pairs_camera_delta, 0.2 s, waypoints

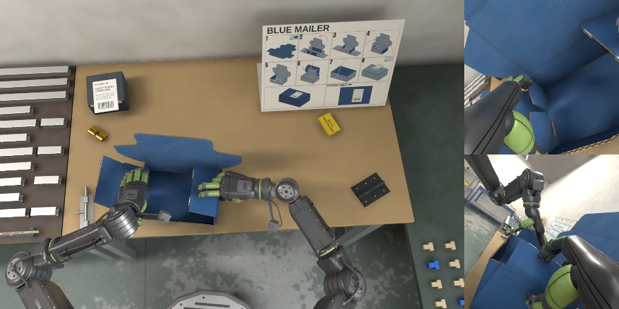R -57 119 1233, -67 20 71, -74 -30 -61, 63, tips 15 8 124, 24 85 125, 6 87 125, -10 40 66, -21 39 60. L -257 137 1249, 1 35 94, 5 94 -35, 96, tips 1 18 119, 21 -130 107, 4 -132 108, -13 -131 104, -30 -123 86. Base. Camera 1290, 0 -35 -94

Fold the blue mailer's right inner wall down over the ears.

R: position x=+0 y=+0 z=+1 rotation rx=+0.0 ry=+0.1 rz=-0.1 grip=-1 thumb thumb_x=+0 thumb_y=+1 thumb_z=+1 index index_x=+0 index_y=+0 index_z=+0 middle middle_x=+0 middle_y=-2 middle_z=+0 ring ring_x=+0 ring_y=+0 ring_z=+0 little little_x=+0 little_y=+0 little_z=+0 | L: position x=-1 y=+6 z=+8 rotation rx=-3.0 ry=+0.0 rz=+0.1 grip=-2 thumb thumb_x=-4 thumb_y=-36 thumb_z=+6 index index_x=+0 index_y=+0 index_z=+0 middle middle_x=+0 middle_y=+15 middle_z=+8 ring ring_x=+0 ring_y=+0 ring_z=+0 little little_x=-1 little_y=-2 little_z=-2 | base forward=+0 left=+0 turn_left=+0.0
